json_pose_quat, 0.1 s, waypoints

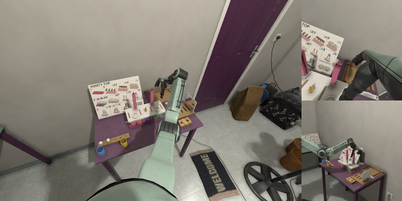R 731 -377 241, 12 25 -96, 98 -18 8, 115, tips 19 -13 148, 30 122 150, 8 125 150, -13 48 80. Base. Head -23 43. Camera 106 -33 805, 67 -29 -69, -40 -92 0
{"arm": {"position": [0.731, -0.377, 0.241], "rotation": [0.057, -0.756, -0.639, -0.127], "gripper": 0.115, "thumb": [0.019, -0.013, 0.148], "index": [0.030, 0.122, 0.150], "middle": [0.008, 0.125, 0.150], "ring": [-0.013, 0.048, 0.080]}, "base": [0.000, 0.000, 0.000], "head": [-0.409, 0.759]}

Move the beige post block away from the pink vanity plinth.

{"arm": {"position": [0.704, -0.402, 0.218], "rotation": [0.053, -0.815, -0.566, -0.111], "thumb": [0.019, -0.013, 0.147], "index": [0.031, 0.125, 0.149], "middle": [0.007, 0.125, 0.150], "ring": [-0.013, 0.049, 0.079]}, "base": [-0.001, 0.000, 0.000], "head": [-0.409, 0.775]}
